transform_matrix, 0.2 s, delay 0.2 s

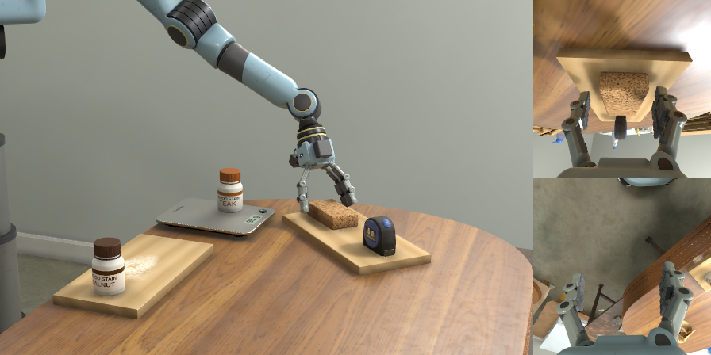R 515 -241 399, 0 0 -100, 0 100 0, 104. L 484 642 221, 50 0 -86, 0 100 1, 90. Camera 2042 -255 828, -86 42 -29, 43 90 1
right matrix: -1.000 0.000 -0.001 0.515 0.000 1.000 -0.001 -0.241 0.001 -0.001 -1.000 0.399; gripper: 0.104
left matrix: -0.865 0.005 0.502 0.484 0.007 1.000 0.003 0.642 -0.502 0.006 -0.865 0.221; gripper: 0.090

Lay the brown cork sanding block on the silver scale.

right matrix: -1.000 0.000 0.000 0.515 0.000 1.000 0.000 -0.241 0.000 0.000 -1.000 0.400
left matrix: -0.864 0.002 0.503 0.484 0.005 1.000 0.005 0.642 -0.503 0.007 -0.864 0.220; gripper: 0.055
